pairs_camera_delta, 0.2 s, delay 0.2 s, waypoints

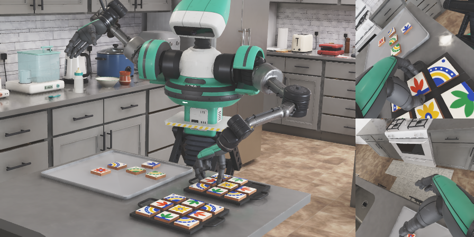R -350 -258 2117, -11 75 -65, -89 21 39, 96, tips 15 -12 123, 21 106 124, 4 106 125, -13 107 122, -28 104 102. L 108 198 1927, -3 97 22, 82 15 -55, 46, tips 15 -17 124, 24 -77 125, 6 -77 125, -10 -42 56, -22 -42 51. Base. Camera 632, 3 -98 -21

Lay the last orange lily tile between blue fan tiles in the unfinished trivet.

R: rotation rx=+0.0 ry=-0.1 rz=+0.0 | L: position x=+0 y=+1 z=+0 rotation rx=-0.2 ry=+0.6 rz=+0.0 grip=-15 thumb thumb_x=+0 thumb_y=-2 thumb_z=+0 index index_x=+0 index_y=+1 index_z=+0 middle middle_x=+0 middle_y=+1 middle_z=+0 ring ring_x=+0 ring_y=-1 ring_z=+0 little little_x=+1 little_y=+0 little_z=+1 | base forward=+0 left=+0 turn_left=+0.0
